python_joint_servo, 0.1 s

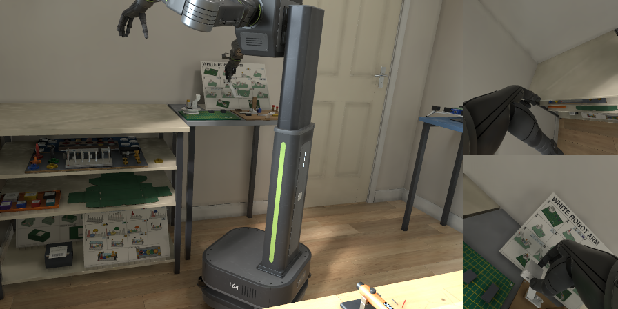R joints 18 73 -40 124 27 -82 90, 435 -373 986, 0 -1 -100, 76 -65 1, 9, tips 13 25 104, 14 55 105, 5 38 53, -8 36 47, -18 35 43. L joints -60 74 79 131 80 -76 26, 380 401 1195, 0 0 -100, -100 0 0, 81, tips 13 10 103, 18 -89 104, 3 -90 105, -11 -90 102, -24 -88 86. Torso joints 845. Base. Camera -635 1472 1205, 46 -84 -29, -86 -50 6
right.servo_j([0.323, 1.269, -0.691, 2.161, 0.470, -1.425, 1.564])
right.gripper.move(0.009)
right.move_thumb(0.013, 0.025, 0.104)
right.move_index(0.014, 0.055, 0.105)
right.move_middle(0.005, 0.038, 0.053)
right.move_ring(-0.008, 0.036, 0.047)
right.move_little(-0.018, 0.035, 0.043)
left.servo_j([-1.039, 1.297, 1.386, 2.287, 1.399, -1.329, 0.459])
left.gripper.move(0.081)
left.move_thumb(0.013, 0.010, 0.103)
left.move_index(0.018, -0.089, 0.104)
left.move_middle(0.003, -0.090, 0.105)
left.move_ring(-0.011, -0.090, 0.102)
left.move_little(-0.024, -0.088, 0.086)
torso.move(0.845)
base.move(0.000, 0.000, 0.000)

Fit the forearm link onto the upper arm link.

right.servo_j([0.795, 1.244, -1.196, 2.131, 0.509, -1.447, 1.708])
right.gripper.move(0.000)
right.move_thumb(0.014, 0.041, 0.099)
right.move_index(0.015, 0.038, 0.100)
right.move_ring(-0.008, 0.035, 0.047)
left.servo_j([-1.039, 1.297, 1.386, 2.285, 1.400, -1.328, 0.458])
